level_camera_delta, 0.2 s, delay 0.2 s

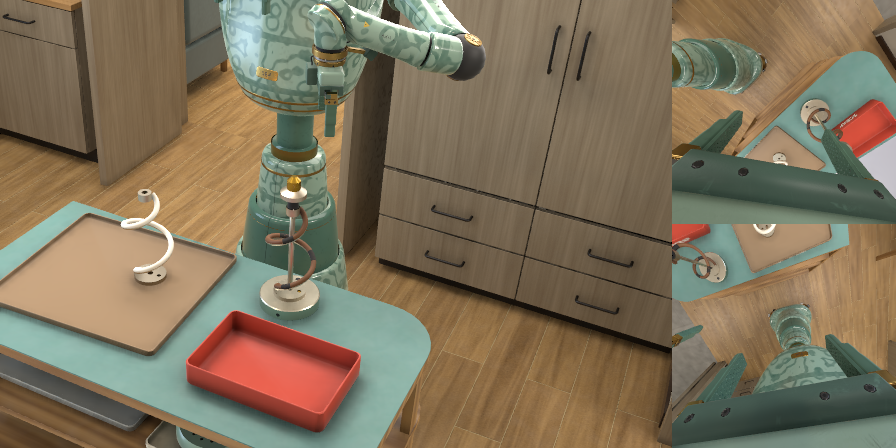R -164 591 1766, 0 100 0, -88 0 48, 110. L 26 752 1568, 1 100 2, 12 2 -99, 110. Base. Camera 1108, 3 54 84, 100 -6 0

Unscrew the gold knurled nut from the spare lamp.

R500500500 L493498501498509500500
